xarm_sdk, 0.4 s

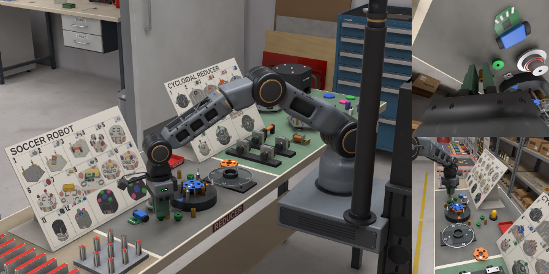R 420 435 53, -1 -2 -100, 81 -59 0, 12. Base. Camera -544 1677 899, 51 -78 -37, -84 -54 -2
arm.set_servo_cartesian([420.0, 435.4, 52.7, 179.8, 0.9, 53.9])
arm.set_gripper_position(112)
base.move(0.0, 0.0, 0.0)

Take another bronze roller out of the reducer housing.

arm.set_servo_cartesian([418.3, 440.6, 28.3, 179.9, 0.4, 54.3])
arm.set_gripper_position(86)
